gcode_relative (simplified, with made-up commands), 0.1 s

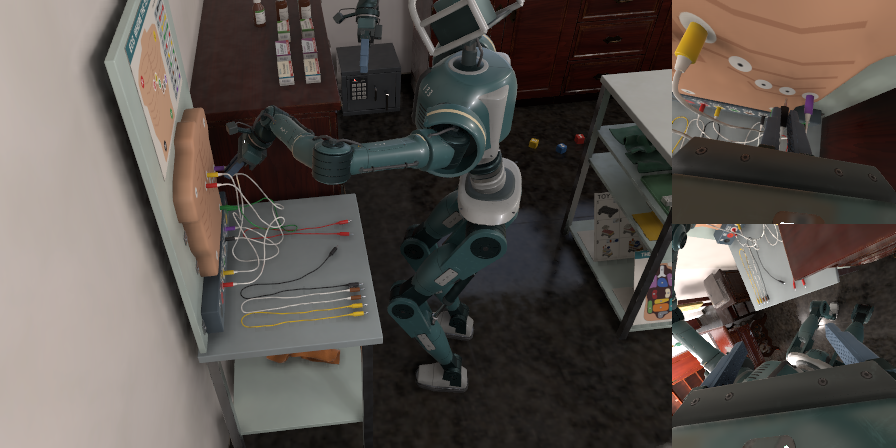R 324 -88 1177, -5 60 -80, 17 -79 -59, 110. L 627 260 1015, 64 23 -73, 34 -94 0, 11. Base. Camera -22 1460 2028, 21 -71 -68, -97 -24 -4

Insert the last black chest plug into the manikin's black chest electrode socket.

T2 G91 G1 X2.6 Y1.0 Z-0.5 A0.0 B0.0 C0.0 S0.0
